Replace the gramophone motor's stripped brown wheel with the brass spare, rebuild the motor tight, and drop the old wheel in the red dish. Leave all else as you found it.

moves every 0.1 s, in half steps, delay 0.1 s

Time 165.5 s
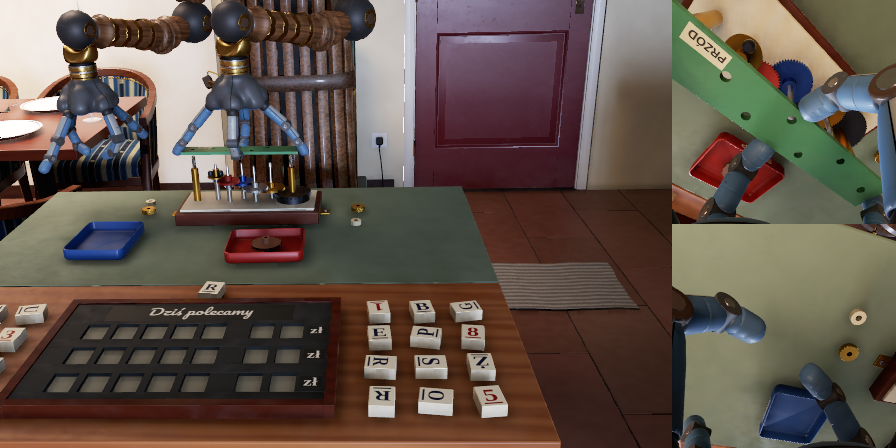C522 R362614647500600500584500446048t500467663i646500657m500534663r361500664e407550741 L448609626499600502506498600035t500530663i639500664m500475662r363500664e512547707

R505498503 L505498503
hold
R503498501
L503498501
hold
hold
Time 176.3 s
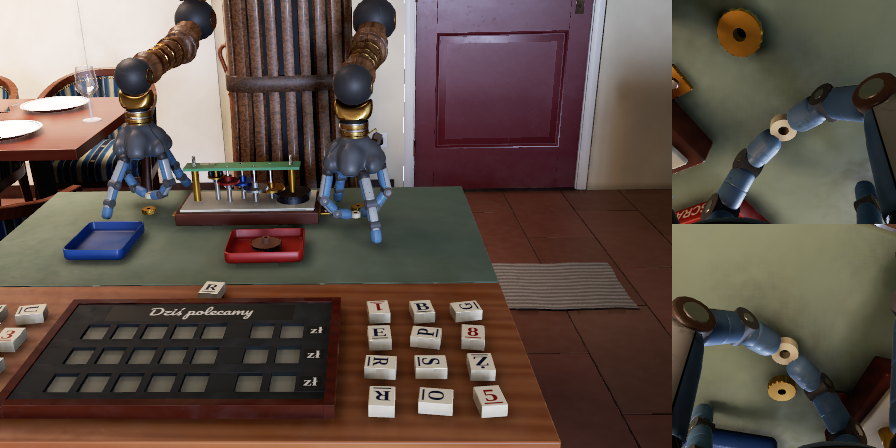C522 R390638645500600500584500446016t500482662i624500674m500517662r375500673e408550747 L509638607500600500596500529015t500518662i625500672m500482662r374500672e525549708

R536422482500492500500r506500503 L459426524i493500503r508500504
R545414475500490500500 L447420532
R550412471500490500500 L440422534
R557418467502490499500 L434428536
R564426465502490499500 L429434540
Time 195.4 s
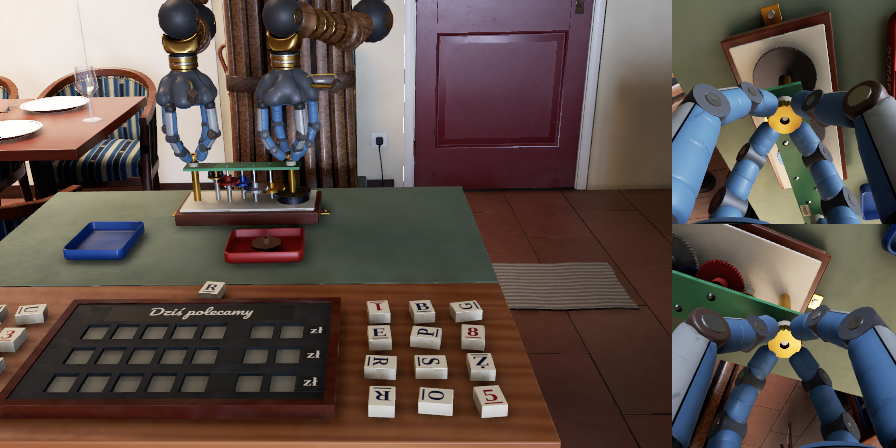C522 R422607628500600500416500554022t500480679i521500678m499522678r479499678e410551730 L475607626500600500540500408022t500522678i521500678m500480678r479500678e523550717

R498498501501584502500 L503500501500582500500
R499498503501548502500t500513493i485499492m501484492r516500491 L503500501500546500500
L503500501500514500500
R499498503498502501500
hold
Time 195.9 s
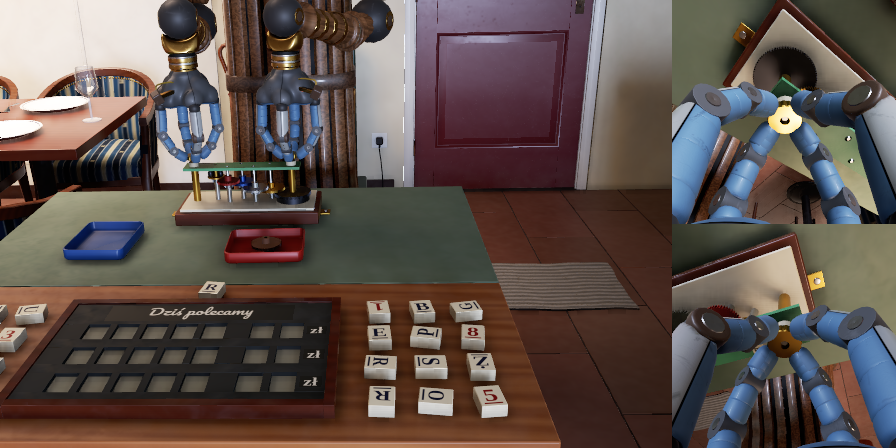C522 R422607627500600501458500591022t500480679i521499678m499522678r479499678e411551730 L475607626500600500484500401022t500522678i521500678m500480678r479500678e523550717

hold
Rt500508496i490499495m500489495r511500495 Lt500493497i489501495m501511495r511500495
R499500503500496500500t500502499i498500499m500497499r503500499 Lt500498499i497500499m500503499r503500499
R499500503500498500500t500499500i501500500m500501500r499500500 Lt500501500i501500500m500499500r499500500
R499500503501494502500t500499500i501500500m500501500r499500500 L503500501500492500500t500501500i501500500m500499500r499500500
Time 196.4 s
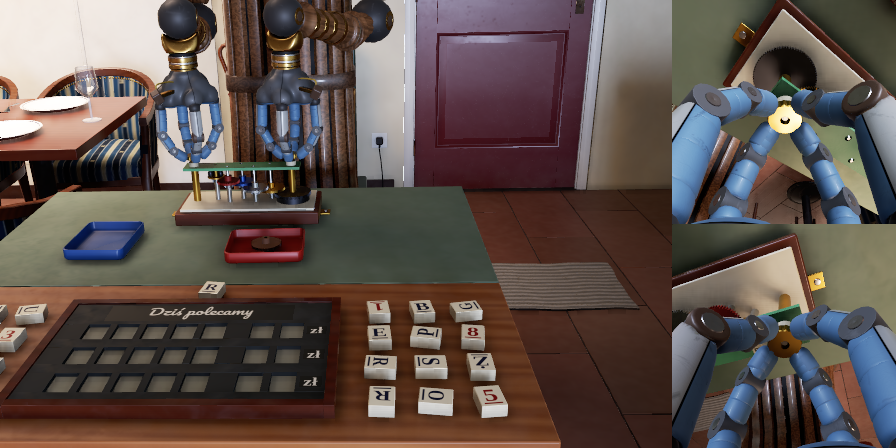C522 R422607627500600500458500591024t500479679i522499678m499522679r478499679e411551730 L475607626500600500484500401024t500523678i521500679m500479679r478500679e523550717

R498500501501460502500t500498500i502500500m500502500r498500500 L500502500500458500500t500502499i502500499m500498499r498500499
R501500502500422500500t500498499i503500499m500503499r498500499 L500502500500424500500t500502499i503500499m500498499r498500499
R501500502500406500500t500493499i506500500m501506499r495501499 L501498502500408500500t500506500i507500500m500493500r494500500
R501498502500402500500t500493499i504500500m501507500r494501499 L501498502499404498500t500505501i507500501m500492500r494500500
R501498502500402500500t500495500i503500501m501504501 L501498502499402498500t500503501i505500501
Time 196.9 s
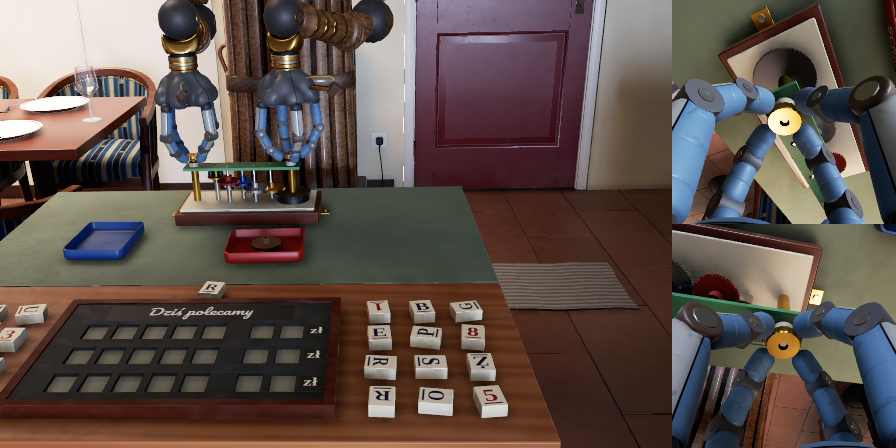C522 R421608627500600500416500553034t500474678i526499678m499527678r474499678e411551730 L475608626500600500540500408034t500528678i526500678m500474678r473500678e523550717

R501498502500402500500m500501501r498501501 L501498502500402500500m500497501
R501498502500404500500t500501501i501501501 L501498502500404500500r500500501
R501498502500404500500 L501500502500404500500
R501498502500402500500t500501500m500499500r501500500 L501500502500404500500m500501500
R501498502500404500500 L501498502500404500500
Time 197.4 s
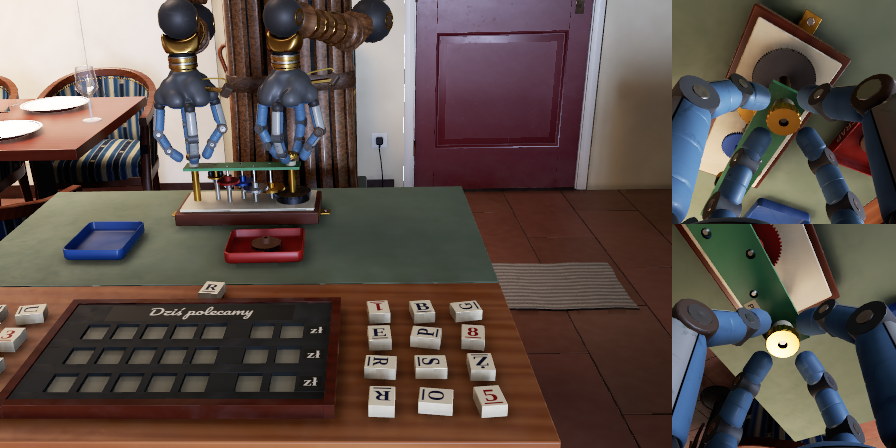C522 R421607627500600500406500465039t500471679i528500679m500529679r470500679e410551730 L475608626500600500597500476040t500529679i530500679m500470679r470500679e523550717

R501500502500404500500 L501498502500404500500
R501500502500402500500 L501498502500404500500
R501498502500404500500 L501500502500404500500
R503498501500404500500 L501500502500404500500
R501498502500402500500 L501498502500404500500
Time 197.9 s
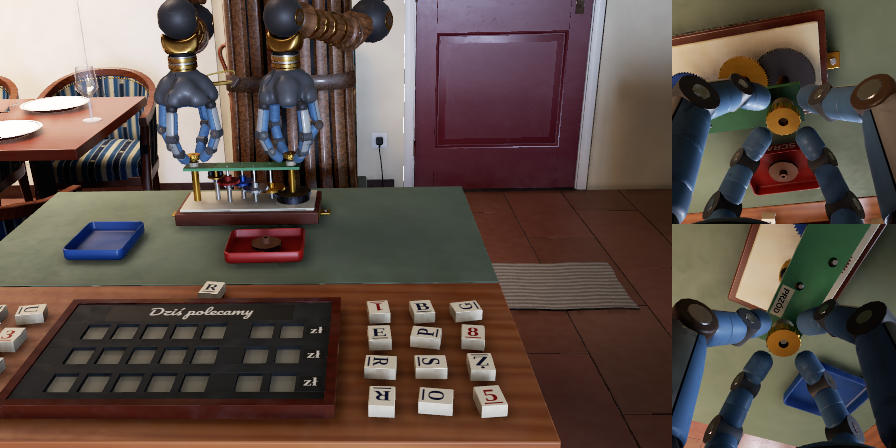C522 R421607627500600500471500404038t500471679i529500679m500529679r471500679e409551730 L475608626500600501578500563040t500529679i530500679m500470679r470500679e523550717

R501498502500402500500 L501498502500404500500
R501498502500404500500 L501498502500404500500
R501500502500404500500 L501500502500404500500
R501500502500404500500 L501500502500404500500
R503498501498404501500 L501498502500406500500
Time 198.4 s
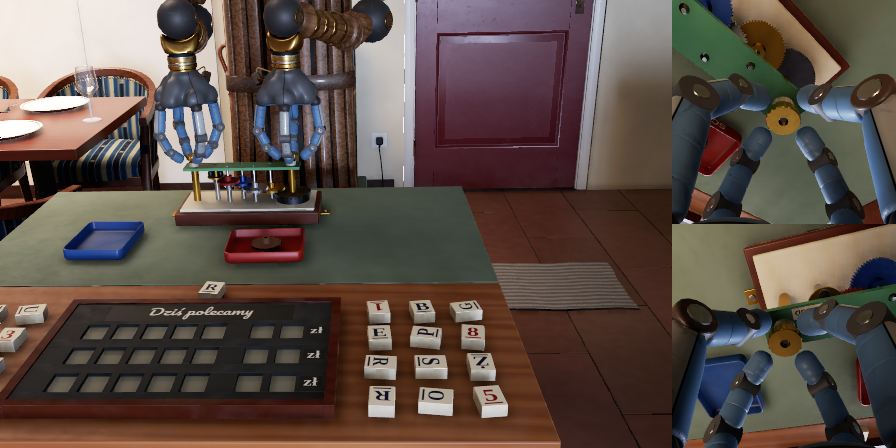C522 R421608627500600500559500419038t500471679i529500679m500529679r471500679e408551730 L475608626500600501498499600040t500529679i530500679m500470679r470500679e523550717

R501498502498404501500 L503498501500406500500
R501498504500402500500 L503498501498404501500
R501498502500402500500 L501498502498404501500
R501498502500404500500 L501498502500404500500
R501500502500404500500 L501500502500404500500
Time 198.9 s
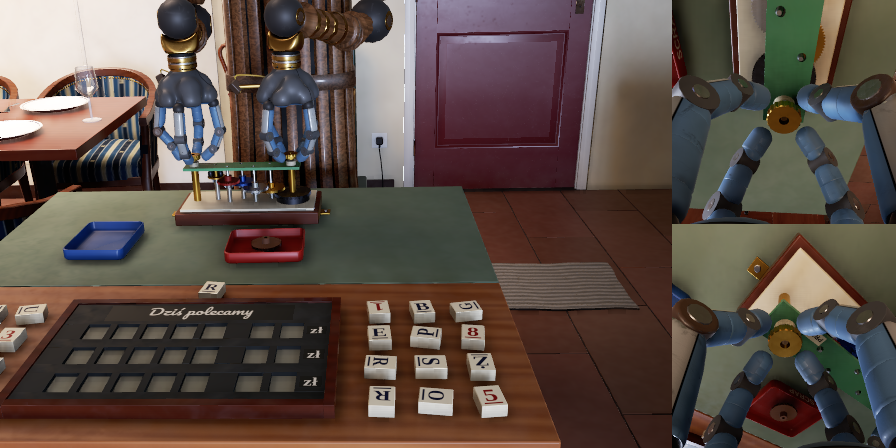C522 R421607627501600500600499498038t500471679i529500679m500529679r471500679e408551730 L475608625500600500420500560040t500529679i530500679m500470679r470500679e523550717

R501500502498402501500 L501500502500404500500
R501498502498404501500 L501500504500404500500
R501498502498404501500 L501498504500404500500
R501498502500404500500 L501498502500404500500
R501498502501402502500 L501498502500404500500
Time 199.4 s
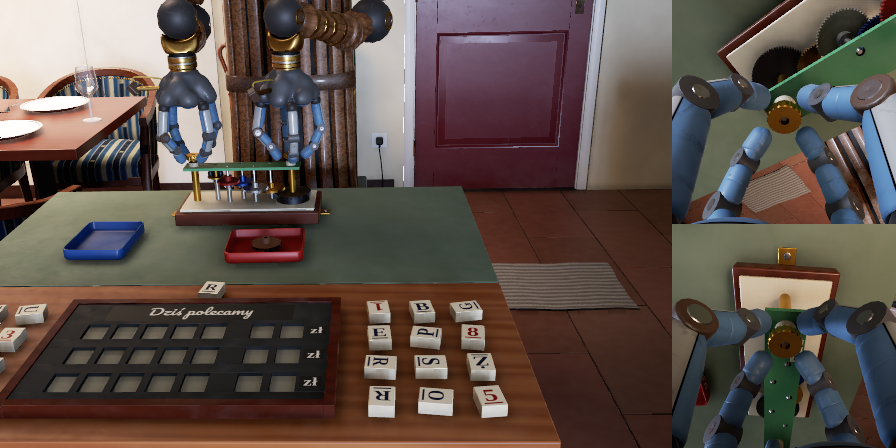C522 R421608627500600500562500578038t500471679i529500679m500529679r471500679e407551730 L475608626500600500404500473040t500529679i530500679m500470679r470500679e523550717

R501498502498414501500 L501498502500416500500
R501500502500452500500 L501500502500452500500
R501500502500486500500
R501498502 L501498502
hold
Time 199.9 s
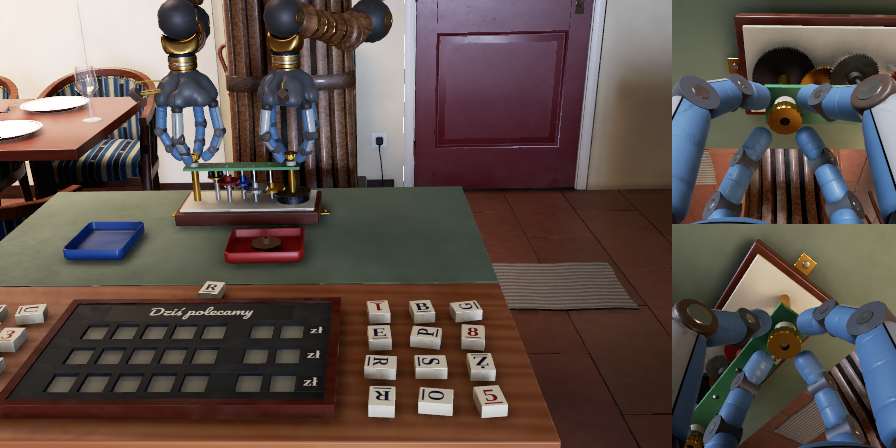C522 R421608627500600500517500599038t500471679i529500679m500529679r471500679e407551730 L475608626500600500427500431039t500529679i530500679m500470679r470500679e523550717

hold
R503500501t500501500i499500500m500499500r501500500 L501502502500498500500t500499500i499500500m500501500r502500500
R503502503500498500500t500505500i495500500m500495500r505500500 L500504500t500495500i495500500m500505500r506500500
R503502503500500500500r505500500 L500502500498502501500
R501500502500504500500t500505500i495500500m500495500r506500500 Lt500495500i495500500m500505500r506500499
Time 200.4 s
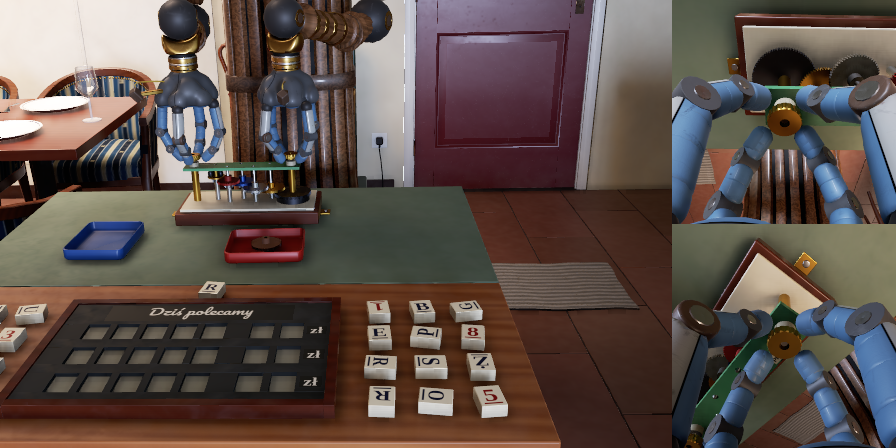C522 R422608628500600500517500599033t500474679i526500679m500527679r473500679e407551730 L475608625500600500428500431035t500527679i528500679m500472679r473500680e523550717

Rt500505500i494500500m500495500r506500500 Lt500495500i495500500m500506500r506500499
R501498502500506500500t500505500i495500500m500495500r506500500 L501498504500506500500t500495500i495500500m500506500r506500500
R501498502500538500500t500501500i499500500m500497500r503500500 L501498502500540500500t500495500i495500500m500506500r501500500
R501500502500576500500t500509495i486500492m500487493r514500492 L501500502500576500500t500500499i498500500m500501499r500500499
R501500502500594500500t500518489i473500483m500474483r526499483 L501500502500594500500t500492495i489500494m501513493r513499493
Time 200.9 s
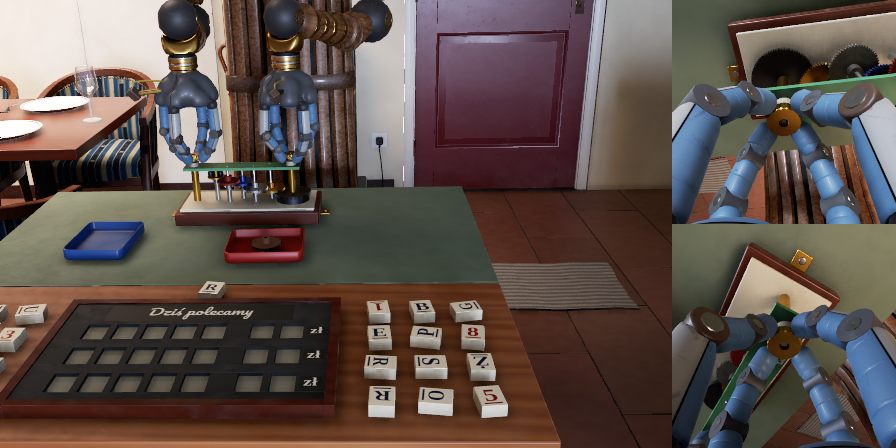C522 R422608628500600500538500593025t500478680i523500680m500523680r478501680e407551730 L475608625500600500415499448024t500522680i522500680m499477680r477500680e523550718

R501500502500598500500t500524484i465501475m499465475r535499475 L501500502500596500500t500483489i476500485m501526484r527499484
R501498502500598500500m499467477 L501500502500596500500t500474484i466501476m501536475r537499475
R501496502500598500500i466501477 L503498501500596500500m501535476r535499476
R501496502500598500500t500522486r533498477 L503496501500596500500t500476486
R501496502500596500500 L503496501500596500500
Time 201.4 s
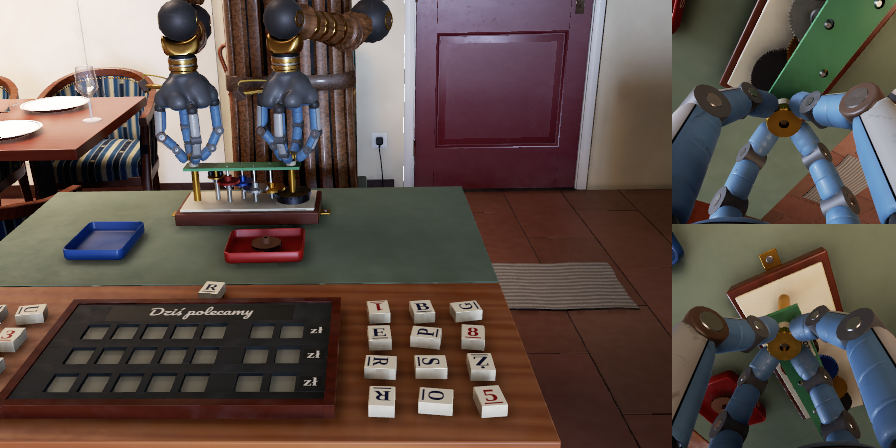C522 R421608628500600500597500526021t500480678i521499678m501521678r480501678e407551730 L475609625500600500407500536021t500520678i520500678m500480678r480500678e523550717

R503496501500596500500 L503498501498596501500
R503496501500598500500 L503498501498596501500
R501496502500598500500 L503496501500596500500
R501496502500598500500 L501498502500596500500
R503496501500596500500i467502477m498467477r533497477 L501498502500596500500
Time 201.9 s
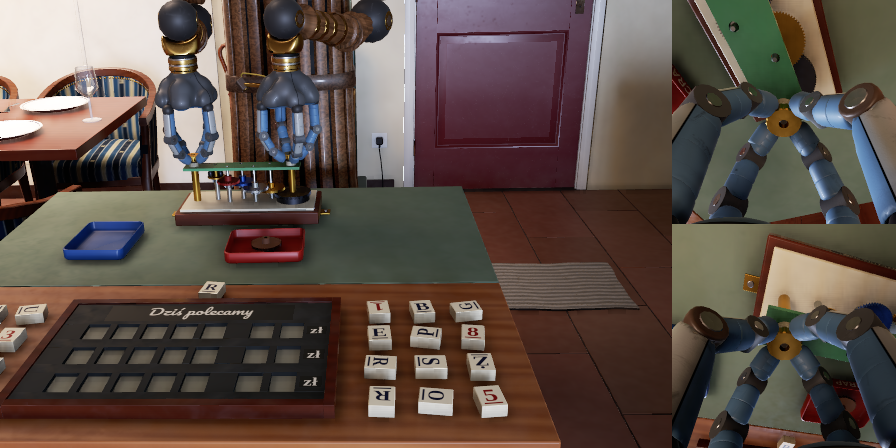C522 R421608628500600500579500438021t500480678i521499678m501521678r480501678e408551730 L475609625500600500471500596021t500520678i520500678m500479678r480500678e523550717

R503496501500596500500 L503496501500598500500
R501496502500598500500 L503498501500598500500
R501496502500598500500 L501498502500596500500
R501496502500598500500 L501498502500596500500
R501496502500596500500 L501498502500596500500
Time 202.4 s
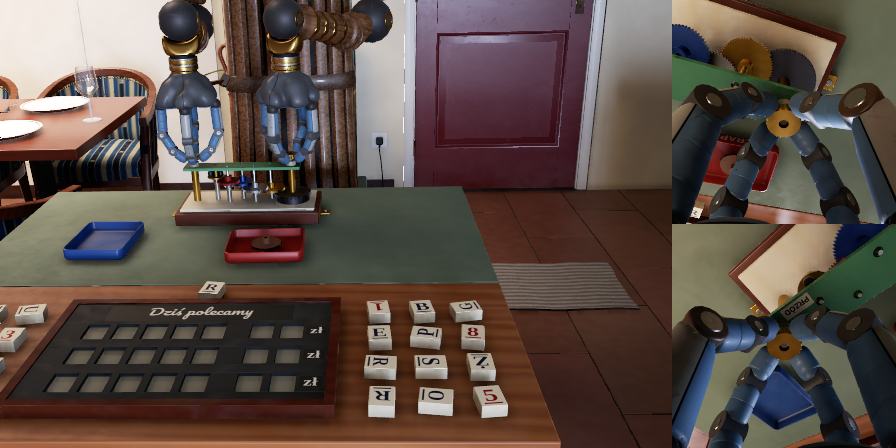C522 R422609628500600500499500400021t500480678i521500678m500521678r480500678e409551730 L475609625500600501558500581021t500520678i520500678m500479678r480500678e523550717

R501496502500596500500 L501498502500596500500
R501496502500598500500 L501498502500596500500
R501496502500598500500 L501498502500596500500
R501496502500596500500 L501498502500596500500
R501496502498596501500 L501498502500596500500
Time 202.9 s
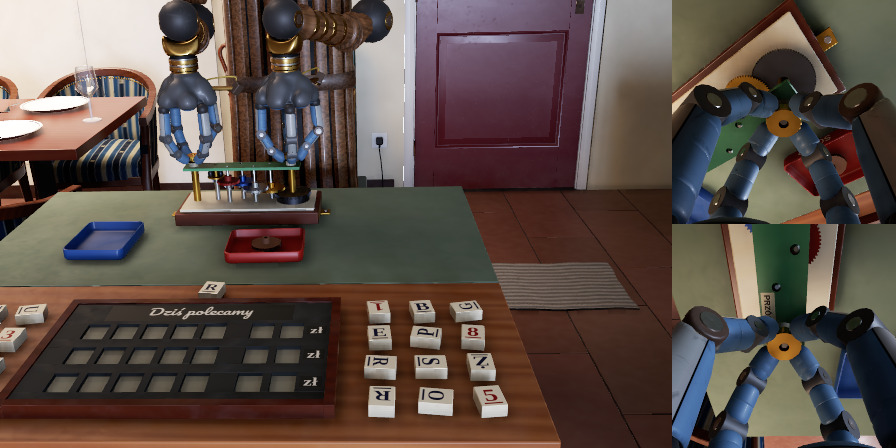C522 R422609628500600501420500441021t500480678i520500678m500521678r480500678e410551730 L475609625501600500600499504021t500520678i520500678m500479678r480500678e523550717

R501496502498598501500 L501498502500596500500
R501496502500598500500 L501498502501596502500
R501496502500598500500 L501498502501596502500
R501496502500598500500 L501498502500596500500r534500477
R501496502498596501500 L501498502498596501500
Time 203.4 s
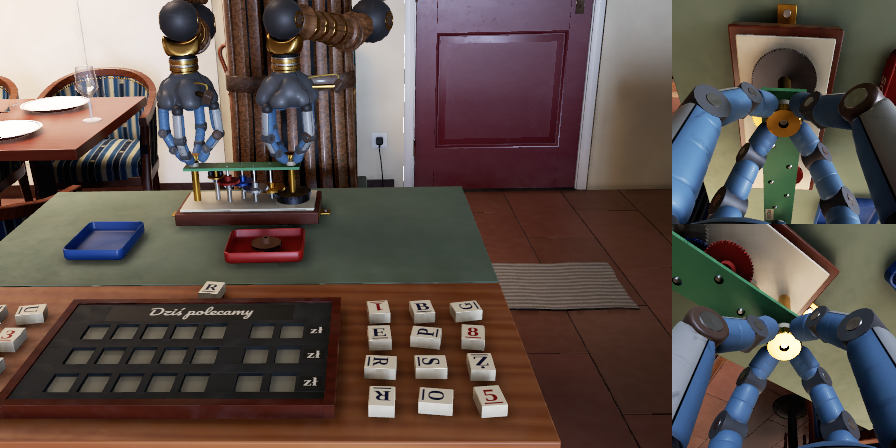C522 R422609628500600501404500528021t500480678i520500678m500521678r480500678e410551730 L475609625500600501564500423021t500520678i520500678m500479679r480500678e523550717

R501496502498596501500 L501498502498598501500
R501496502500598500500 L501498502500598500500
R501496502500586500500 L501498502500584500500
R501496502500548500500i467503478m498468478r533497477 L501498502500546500500
L501498502500514500500
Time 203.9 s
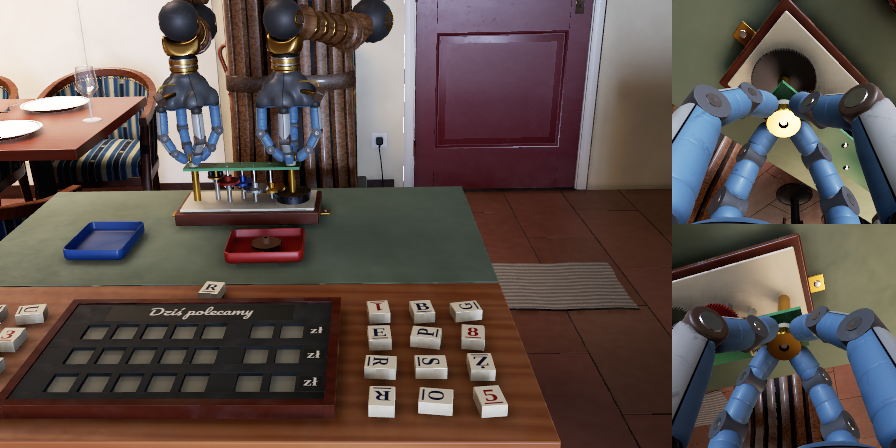C522 R422609628500600500457500590021t500480678i520500678m500521678r480500678e411551730 L475609625500600500487500401021t500520678i520500678m500479679r480500678e523550717

Lt500480488i471502481m501530480r529499482
Lt500484491i476502485m501525485r524499486
hold
Lr524500486
hold
R501494504
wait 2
Rt500515492i478501487m499478487r523498487 Lt500489494i483501491m501517491r516500492
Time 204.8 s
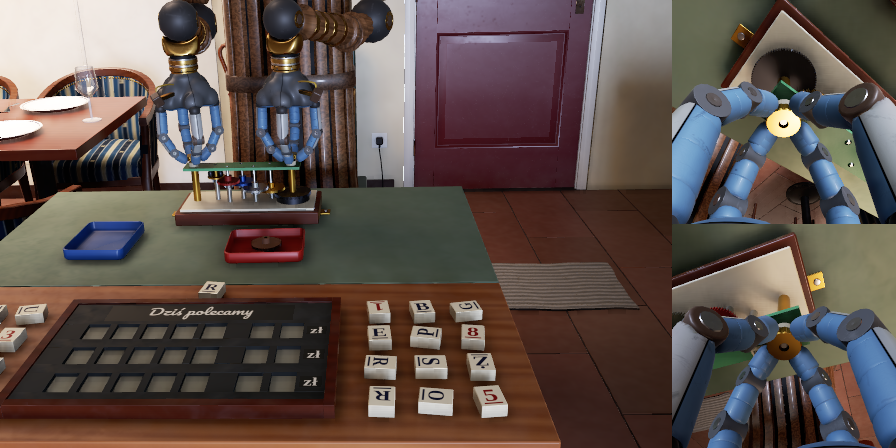C522 R422609628500600500458500591021t500480678i521500678m499521678r480500678e411551730 L475609625500600500485500401022t500520678i521500678m500479679r479500678e523550717

Rt500504498i494500497m500494497r506500497 Lt500497499i496500498m500504498r504500498
Rt500499500i501500500m500501500r499500500 Lt500501500i501500500m500499500r499500500
R501496504500494500500t500499500i501500500m500501500r499500500 L503498501500494500500t500501500i501500500m500499500r499500500
R501496504500460500500t500499499i501501499m500502499r499500499 L503498503500460500500t500502499i501500499m500499499r498500499
R501496502500424500500t500498499i502501499m500502499r498500499 L501500502500424500500t500502499i502500499m500498499r498500499
R501498502500406500500t500495499i505500499m500506500r494500499 L501500502500408500500t500506499i506500499m500494499r495501499
R501500502500402500500t500495500i506499500r494501500 L501498502500404500500t500506500i507500500m499494500r494501500
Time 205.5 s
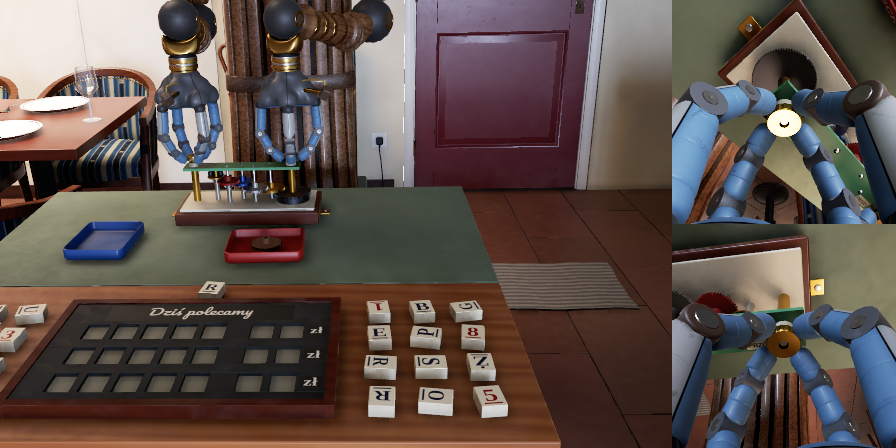C522 R422608628500600500434500575028t500476679i524501678m499523678r476499679e411551731 L475609625500600500514500401028t500524678i523500678m501476679r476499679e523550717

R501500502500402500500 L501498502500402500500i505500501
R501498502500404500500i502499501m501502501r498500501 L501498502500404500500t500501501i502500501m500498501r498500501
R501498502500404500500 L501498502500404500500
R501498502500402500500 L501498502500404500500m500501500
R501498502500402500500 L501500502500404500500
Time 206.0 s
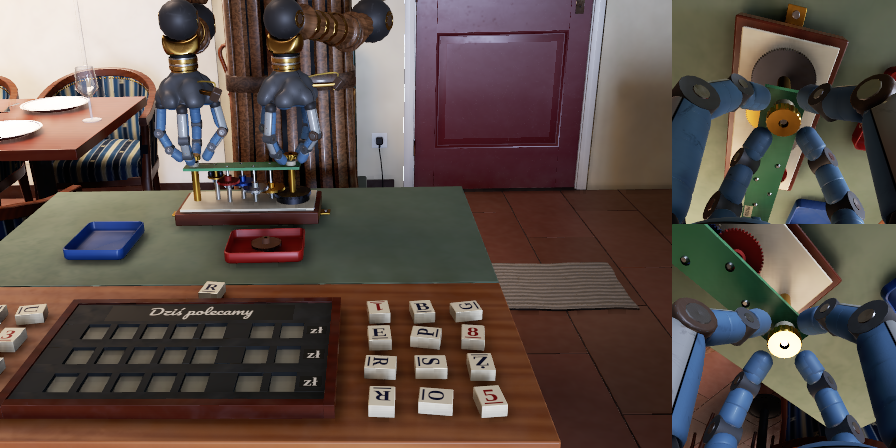C522 R422608628500600500400500493038t500471679i529500679m500529679r471500679e410551730 L475609625500600500587500451039t500529679i529500679m500470679r471500679e523550717

R501498502500404500500 L501500502500404500500
R501498502500404500500 L501498502500404500500
R501498502500404500500 L501498502500404500500
R501498502500404500500 L501498502500404500500
R503500501500402500500 L501500502500404500500
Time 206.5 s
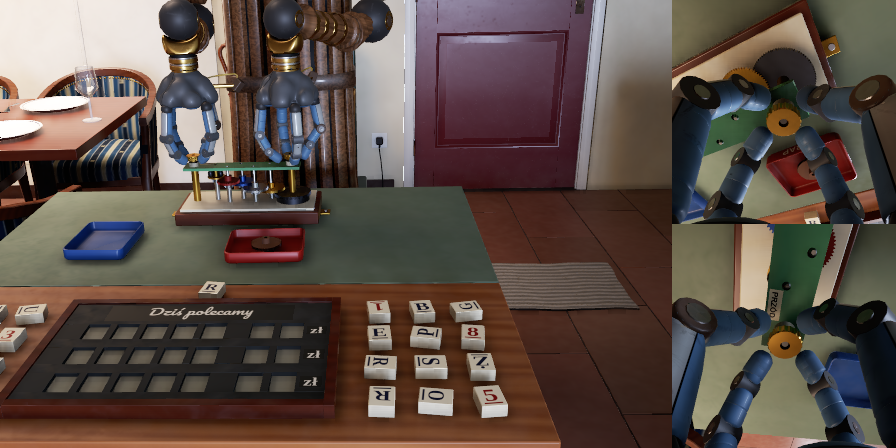C522 R421608628500600500446500416039t500471679i529500679m500529679r471500679e409551730 L475609625500600500592500539038t500528679i529500679m500471679r471500679e523550717

R501500502500402500500 L501498502500404500500
R501498502500404500500 L501498502500404500500
R501498502500404500500 L501498502500404500500
R501498502500404500500 L501500502500404500500
R501498502500404500500 L503500501501404502500
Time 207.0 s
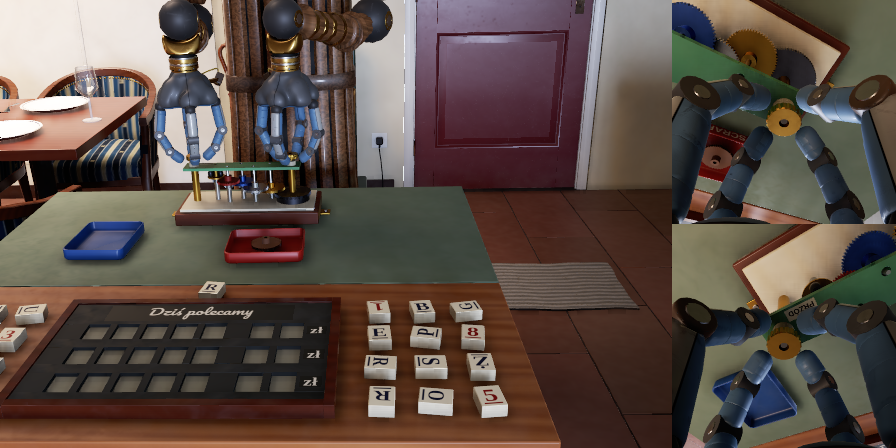C522 R422608628500600500534500406039t500471679i529500679m500529679r471500679e409551730 L475609625500600500526500597038t500528679i529500679m500471679r471500679e523550717

R503498501500402500500 L503498501501404502500
R501498502500402500500 L501498502500406500500
R501498502500404500500 L501498502499406498500
R501498502498404501500 L501498502500404500500
R501500502498404501500 L501498502498404501500
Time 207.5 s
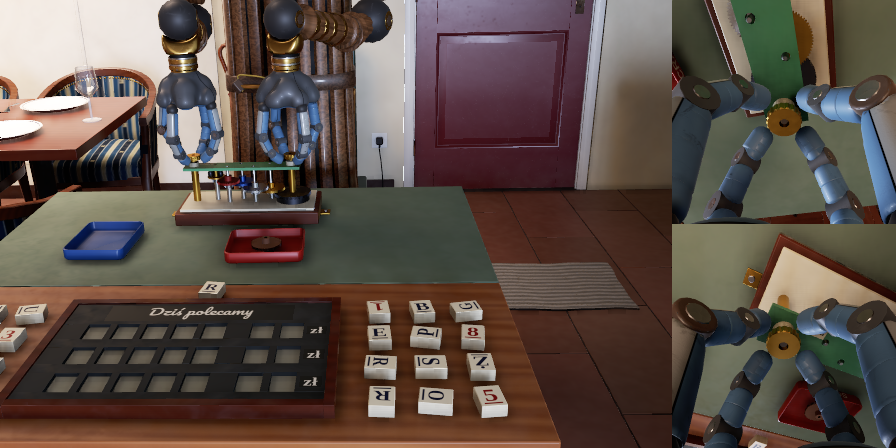C522 R422608628500600500595500470039t500471679i529500679m500529679r471500679e408551730 L475609625500600501440500580038t500528679i529500679m500471679r471500679e523550717

R501500502500402500500 L501500502498404501500
R501498502500402500500 L501500504500404500500
R501498502500404500500 L501498504500404500500
R501498502500404500500 L501498502500404500500
R501498502498404501500 L501498502500404500500
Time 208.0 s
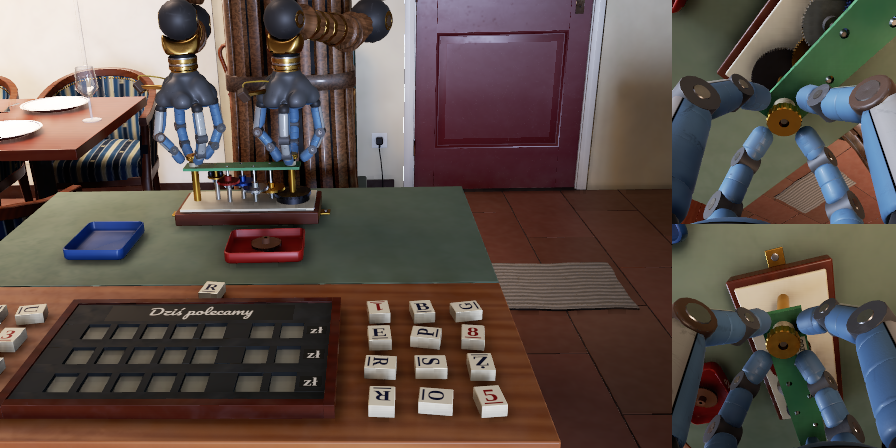C522 R422608628500600500581499558039t500471679i529500679m500529679r471500679e407551730 L475609625500600500400500501038t500528679i529500679m500471679r471500679e523550717

R501498502498404501500 L501498502500404500500
R501498502500416500500 L501498502500416500500
R503498501500452500500 L501500502500452500500
hold
R501500502500498500500
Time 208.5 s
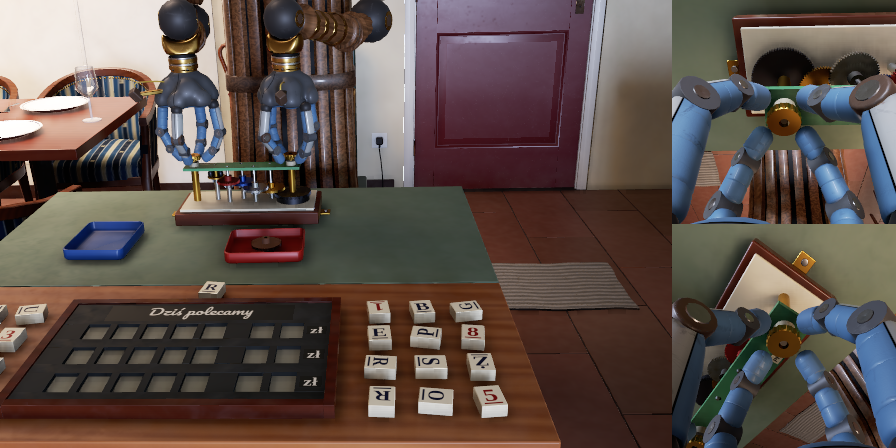C522 R422608628500600500519500598039t500471679i529500679m500529679r471500679e407551730 L475609625500600500427500432038t500528679i529500679m500471679r471500679e523550717

hold
R499498503
Rt500503500i496500500m500495500r504500500 Lt500496500i496500500m500504500r504500500
Rt500504500i495500500m500494500r505500500 L501498502500498500500t500495500i495500500m500505500r506500500
Rt500504501i495500500r506500500 Lt500495500m500505500
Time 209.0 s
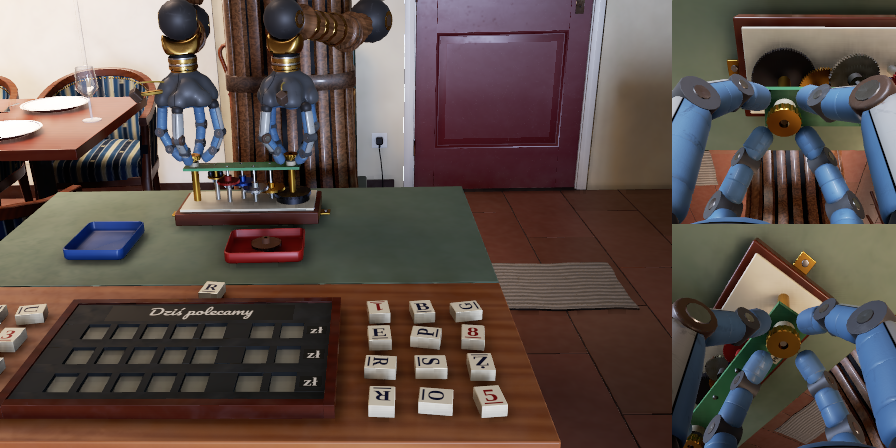C522 R422608628500600500518500598038t500471679i528500679m500528679r471500679e407551730 L475609625500600500427500432036t500528679i529500679m500472679r471500679e523550717

Rt500504501i495500500m500494500r506500500 L501498502498502501500t500495500i495500500m500505500r506500500
R501498502498502501500t500505500i495500500m500494500r506500500 L501498502498504501500t500495500i495500500m500505500r506500500
Rt500506500i495500500m500494500r503500500 L501498502500502500500t500497500i495500500m500506500r506500500
R501500502500512500500t500503499i497500499m500496498r504500498 L503498501500510500500t500500499i498500500m500501499r501500499
R501500502500548500500t500512493i483500490m500482489r518500489 L503500501500546500500t500492495i490500494m500512493r512500493
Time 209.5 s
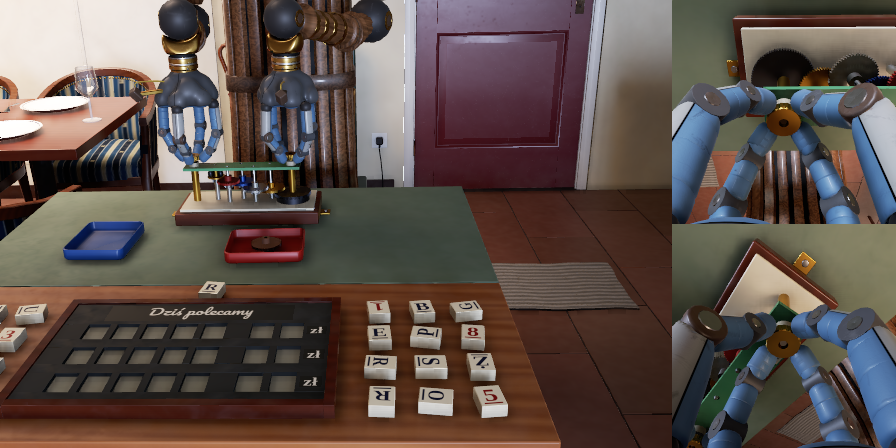C522 R422608628500600500519500598025t500477680i523500680m500522680r477500680e407551730 L475608625500600500426500432025t500522680i523500680m500477680r478500680e523550717

R501500502500582500500t500521487i471501481m499470480r531500480 L501500502500582500500t500482490i477500486m500524485r526499484
R501500502500594500500t500525484i465501476m499464475r536499475 L501498502500594500500t500474485i467500477m501534477r537499475
R501498502500596500500i467502477 L501498502500596500500t500475485i467501478m501534477
R501498502500598500500m498465476 L503498501500596500500
R501498502500598500500 L503496501500596500500
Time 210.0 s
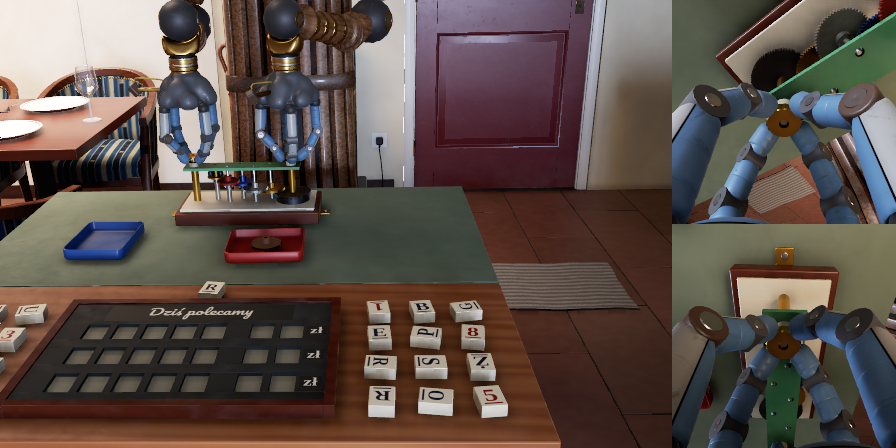C522 R422608628500600500578500563021t500479678i520499678m502520679r479501678e407551730 L475609625500600500400500495021t500520678i520499678m499479678r480501679e523550717

R501496502500596500500r534498477 L503496501498596501500
R501496502500596500500 L503496501498596501500
R501498502500598500500 L503496501500596500500
R501498502500598500500 L503496501500598500500
R501496502500596500500 L503498501500598500500
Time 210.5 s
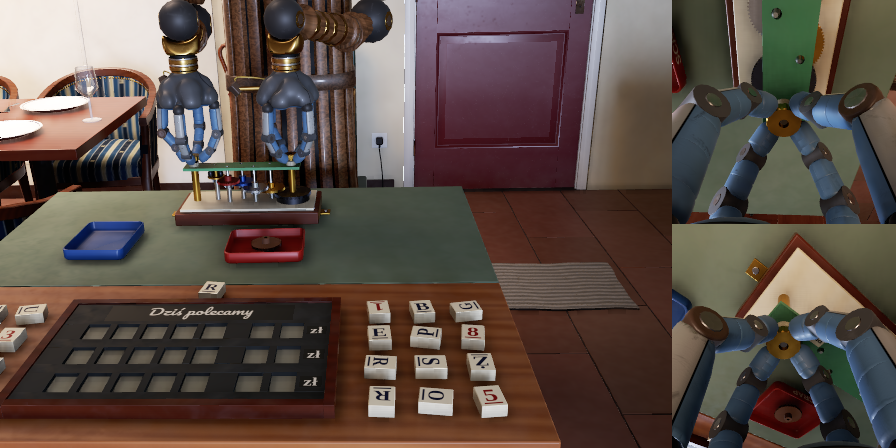C522 R422608628500600500597500476021t500479678i520499678m501520679r479501678e408551731 L475609625500600500435500576021t500520678i520499678m500479678r480501679e523550717

R501496502500596500500i467503477m497465475 L501496502500596500500
R501498502500598500500 L501496502500596500500
R501498504500598500500 L503498501500596500500i468503478r535498476
R501496504500596500500m497465476r534497477 L503496501498596501500
R501498504502596499500 L501496502498596501500
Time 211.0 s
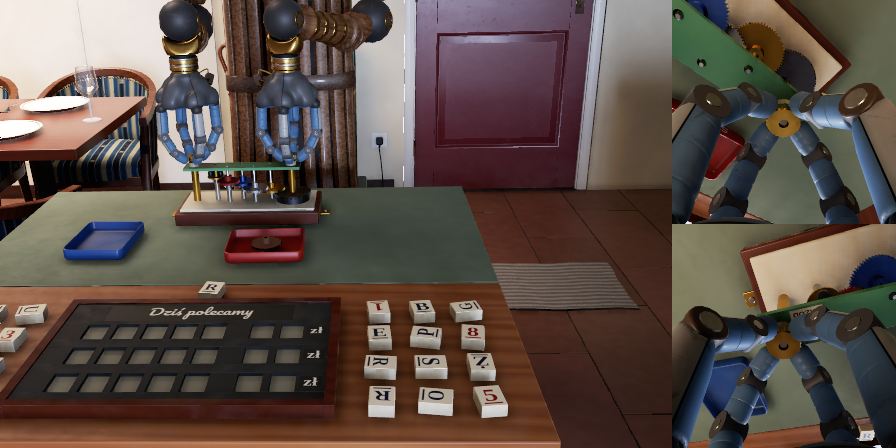C522 R422608628500600500540500408021t500479678i520500678m501520679r479501678e409551731 L475609625500600501520499598021t500520678i521500678m500479678r480500679e523550717

R501498504500598500500 L501498502500596500500
R501496504500598500500 L501498502500596500500
R501498504500596500500 L501496502500596500500
R501498504500596500500 L501496502500596500500
R501496504500598500500 L501498502500596500500
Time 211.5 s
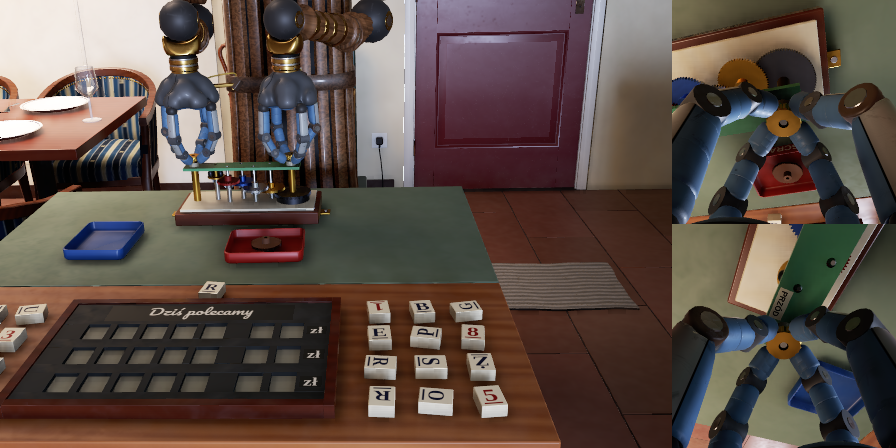C522 R422609628500600500451500413021t500479678i520500678m501520679r479500678e409551730 L475609625500600500590500544021t500520678i521500678m500479678r480500679e523550717

R501498504499598498500 L501498502500596500500
R501498504499596498500 L501496502500596500500
R501498504500596500500 L501496502500596500500
R501498504500596500500 L501498502500596500500
R501498504500598500500m496465476r534497477 L501498502500596500500
